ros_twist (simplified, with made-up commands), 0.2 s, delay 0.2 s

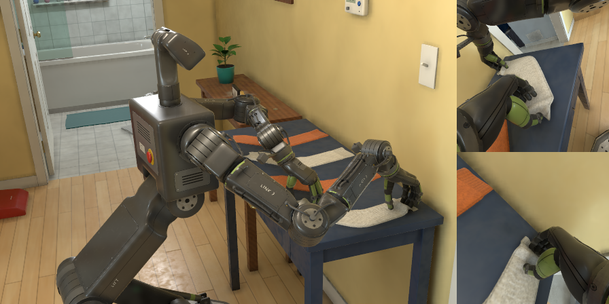R 561 -375 156, 2 0 -100, 100 0 2, 36, tips 15 21 124, 21 71 126, 4 72 125, -12 70 122, -28 73 110. L 327 -229 155, 1 -2 -100, -58 81 -2, 37, tips 15 -18 124, 21 -71 125, 4 -70 125, -12 -71 121, -28 -71 109. Base. Camera -451 -1384 896, 39 84 -38, 89 -44 -5

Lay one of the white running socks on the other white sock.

right_twist: {linear: {x: -0.017, y: -0.001, z: 0.000}, angular: {x: 0.00, y: 0.00, z: 0.00}}
right_gripper: {position: 0.021}
right_thumb: {thumb_x: 0.000, thumb_y: 0.011, thumb_z: 0.000}
right_index: {index_x: 0.000, index_y: -0.016, index_z: 0.001}
right_middle: {middle_x: 0.000, middle_y: -0.015, middle_z: 0.001}
right_ring: {ring_x: 0.000, ring_y: -0.019, ring_z: 0.000}
right_little: {little_x: 0.000, little_y: -0.015, little_z: 0.000}
left_twist: {linear: {x: 0.013, y: -0.017, z: 0.000}, angular: {x: 0.00, y: 0.00, z: 0.00}}
left_gripper: {position: 0.031}
left_thumb: {thumb_x: 0.003, thumb_y: 0.011, thumb_z: 0.000}
left_index: {index_x: 0.000, index_y: 0.012, index_z: 0.000}
left_middle: {middle_x: 0.000, middle_y: 0.014, middle_z: 0.002}
left_ring: {ring_x: 0.000, ring_y: 0.016, ring_z: 0.000}
left_little: {little_x: 0.002, little_y: 0.015, little_z: 0.000}
cmd_vel: {linear: {x: 0.000, y: 0.000}, angular: {z: 0.00}}
